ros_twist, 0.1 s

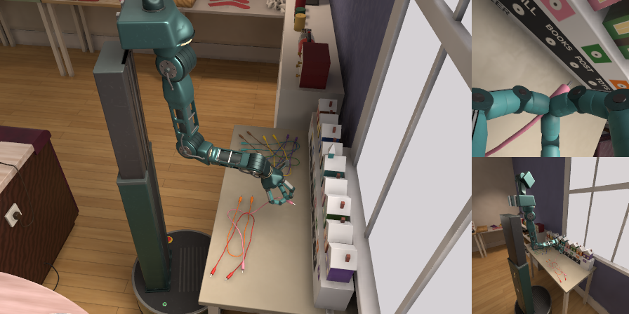R 477 -139 164, 56 -33 -76, -10 -94 33, 2, tips 0 -9 137, 6 3 135, -11 6 136. Base. Camera 171 -1120 1309, 7 74 -67, 100 -8 2

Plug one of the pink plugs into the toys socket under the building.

twist: {linear: {x: 0.133, y: 0.053, z: -0.074}, angular: {x: 0.03, y: -0.06, z: 0.65}}
gripper: {position: 0.000}
thumb: {thumb_x: 0.000, thumb_y: 0.000, thumb_z: 0.000}
index: {index_x: 0.000, index_y: 0.000, index_z: 0.000}
middle: {middle_x: 0.000, middle_y: 0.000, middle_z: 0.000}
cmd_vel: {linear: {x: 0.000, y: 0.000}, angular: {z: 0.00}}
